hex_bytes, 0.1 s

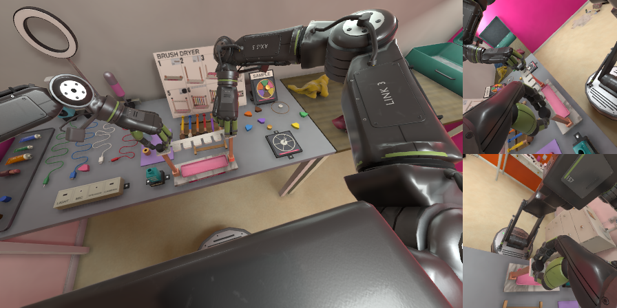R 1 399 370, 1 100 0, -6 0 -100, 19, tips 11 31 123, 25 63 125, 4 66 125, -10 42 56, -22 42 51. L -232 398 296, 1 100 1, -99 1 -17, 22, tips 15 -26 125, 24 -64 125, 6 -63 124, -10 -42 56, -22 -42 51. Base. Head -16 56. Camera 624, 0 83 55, 100 0 0

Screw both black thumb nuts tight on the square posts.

7FB8008007F080494AAD68137B080380D8427FF81183F8028037ED81A7F77FE81280C8017FD806801905A9E7FE81C8018017D47FD8007DF80880281081C7F6801812800800800800800
